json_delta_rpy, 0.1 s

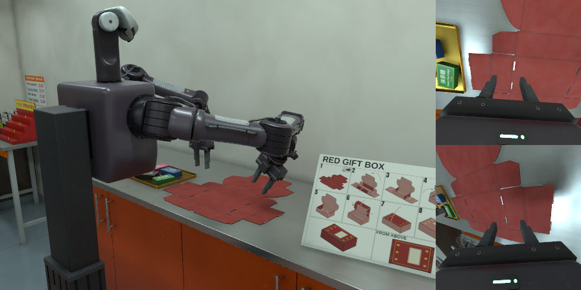R 545 -177 110, -6 51 -85, -9 -86 -51, 50. L 575 162 118, 0 0 -100, 0 -100 0, 50. Base. Camera -594 -1089 620, 69 68 -24, 70 -72 -2

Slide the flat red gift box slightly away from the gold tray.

{"right": {"position": {"x": 10.1, "y": 11.3, "z": -16.3}, "rotation": {"roll": -8.8, "pitch": -1.3, "yaw": 1.2}}, "left": {"position": {"x": 2.6, "y": 7.7, "z": -18.2}}}
